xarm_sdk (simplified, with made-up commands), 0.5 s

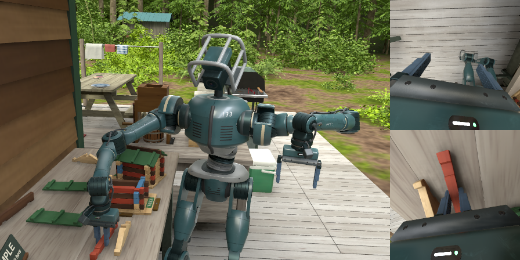R 601 -256 17, -1 1 -100, 14 -99 -1, 19. L 362 357 238, 0 0 -100, 0 -100 0, 110. Base. Camera 1470 300 722, -92 -26 -29, -28 96 4
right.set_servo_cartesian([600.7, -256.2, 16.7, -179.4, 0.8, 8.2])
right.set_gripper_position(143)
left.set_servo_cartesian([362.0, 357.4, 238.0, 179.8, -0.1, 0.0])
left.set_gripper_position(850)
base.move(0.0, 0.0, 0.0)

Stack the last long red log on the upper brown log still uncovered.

right.set_servo_cartesian([591.1, -258.6, 49.9, -179.5, 0.8, 7.2])
right.set_gripper_position(3)
left.set_servo_cartesian([362.3, 357.4, 237.9, 179.8, -0.1, 0.0])
